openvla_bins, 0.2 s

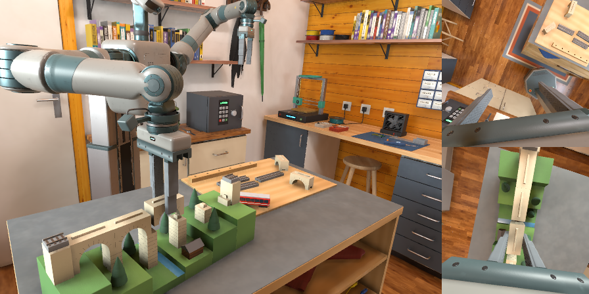R -123 124 669, -3 96 29, -70 -23 67, 36. L 122 -431 1553, -4 96 29, -35 26 -90, 128. Base. Camera 470, 4 -96 -29

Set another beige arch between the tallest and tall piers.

125 130 127 129 130 129 0 128 128 128 128 128 128 255 128 128 128
